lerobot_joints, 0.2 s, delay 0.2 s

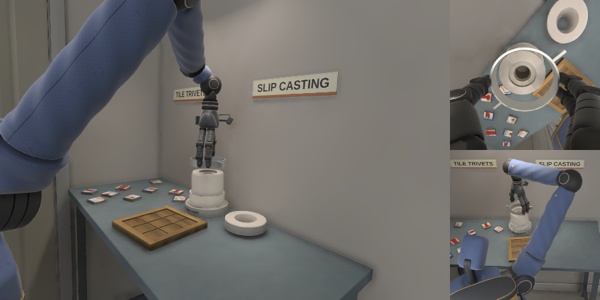R joints -10 142 18 109 -71 48 -63, 617 -462 198, -1 0 -100, -97 -24 1, 120, tips 0 -73 177, 15 70 179, -15 69 179. Torso joints 380. Base. Camera -225 -849 344, 93 35 -12, 36 -93 5
{"j1.pos": -10.3, "j2.pos": 141.9, "j3.pos": 18.5, "j4.pos": 109.2, "j5.pos": -70.7, "j6.pos": 47.6, "j7.pos": -62.7, "grip.pos": 79, "thumb_x.pos": 0.0, "thumb_y.pos": -73.1, "thumb_z.pos": 177.0, "index_x.pos": 15.2, "index_y.pos": 69.9, "index_z.pos": 178.6, "middle_x.pos": -15.2, "middle_y.pos": 69.5, "middle_z.pos": 178.5, "t1.pos": 379.7, "forward.pos": 0.0, "left.pos": 0.0, "turn_left.pos": 0.0}

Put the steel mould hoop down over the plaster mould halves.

{"j1.pos": -11.0, "j2.pos": 140.5, "j3.pos": 19.8, "j4.pos": 109.4, "j5.pos": -71.2, "j6.pos": 46.3, "j7.pos": -61.6, "grip.pos": 69, "thumb_x.pos": 0.0, "thumb_y.pos": -52.1, "thumb_z.pos": 178.6, "index_x.pos": 15.2, "index_y.pos": 53.5, "index_z.pos": 179.8, "middle_x.pos": -15.2, "middle_y.pos": 53.0, "middle_z.pos": 179.5, "t1.pos": 380.0, "forward.pos": 0.0, "left.pos": 0.1, "turn_left.pos": 0.0}
